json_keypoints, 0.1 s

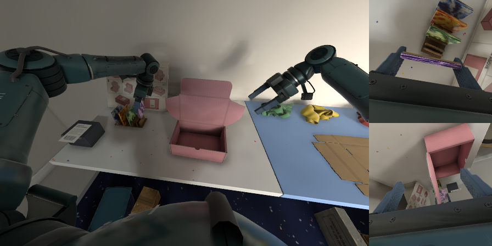R 586 -163 223, -6 61 -79, -100 -3 5, 108. L 560 358 160, -4 45 -89, 96 26 9, 89. Base. Head 13 42. Camera 111 19 495, 72 17 -67, 23 -97 0
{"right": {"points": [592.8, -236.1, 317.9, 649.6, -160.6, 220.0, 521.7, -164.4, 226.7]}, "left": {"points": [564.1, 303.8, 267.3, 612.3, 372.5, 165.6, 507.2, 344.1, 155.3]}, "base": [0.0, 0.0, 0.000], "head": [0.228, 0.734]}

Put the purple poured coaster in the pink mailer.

{"right": {"points": [592.7, -236.2, 317.9, 649.6, -160.7, 220.0, 521.7, -164.5, 226.6]}, "left": {"points": [543.1, 281.8, 275.0, 585.2, 347.7, 171.3, 494.8, 308.1, 157.3]}, "base": [-0.1, 0.0, 0.000]}
